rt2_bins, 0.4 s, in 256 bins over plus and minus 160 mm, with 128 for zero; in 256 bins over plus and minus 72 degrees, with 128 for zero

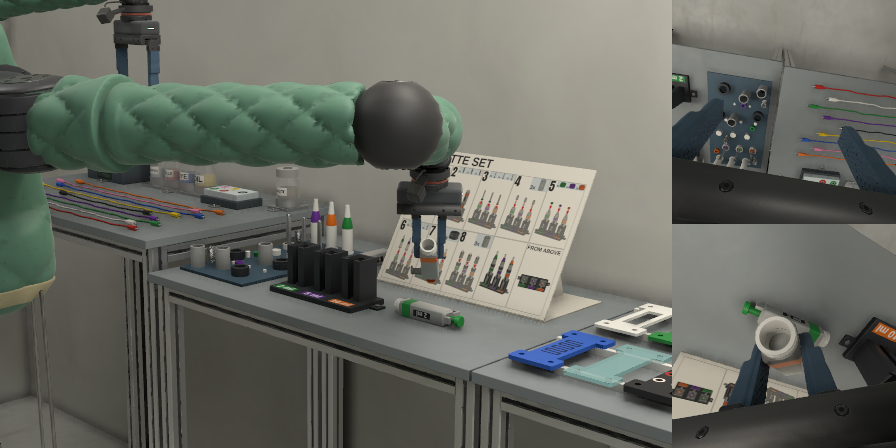R 748 -380 144, 10 9 -99, -67 74 0, 29. L 570 295 413, 0 0 -100, 0 100 0, 110. Camera -619 -1731 591, 63 75 -20, 76 -65 0

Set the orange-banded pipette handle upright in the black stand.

0 132 190 165 103 152 159 255 128 130 128 128 128 128 0
